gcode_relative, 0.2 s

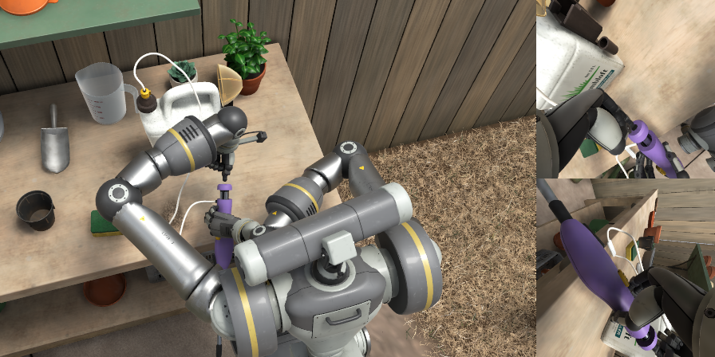R 444 143 94, 73 -19 -66, 21 98 -5, 25, tips 14 17 104, 18 54 105, 2 56 105, -9 56 102, -23 51 91. L 523 118 157, -60 15 -79, -80 -10 59, 0, tips 18 -37 68, 14 -40 105, 5 -37 63, -9 -34 56, -19 -32 50. Camera -242 321 1556, 46 -19 -87, -29 -96 6

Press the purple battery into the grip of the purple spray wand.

T1 G91 G1 X0.0 Y0.0 Z0.0 A0.0 B0.0 C0.0 S10.4
T2 G91 G1 X-4.7 Y1.8 Z-3.3
